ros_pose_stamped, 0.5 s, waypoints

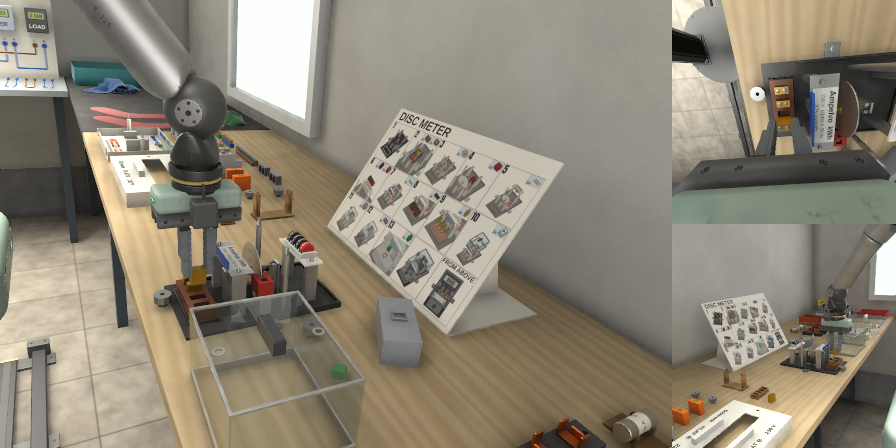R 387 -218 78, 0 0 -100, 100 0 0, 20. Base. Camera 229 -834 414, 49 79 -38, 87 -49 10
pose: {position: {x: 0.3869, y: -0.2181, z: 0.0781}, orientation: {x: -0.706, y: -0.708, z: -0.002, w: 0.000}}
gripper: {position: 0.0199}
base: {forward: 0.0000, left: 0.0000, turn_left: 0.000}

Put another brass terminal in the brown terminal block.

pose: {position: {x: 0.3862, y: -0.2177, z: 0.0615}, orientation: {x: -0.705, y: -0.709, z: -0.001, w: -0.001}}
gripper: {position: 0.0109}
base: {forward: 0.0000, left: -0.0001, turn_left: 0.000}
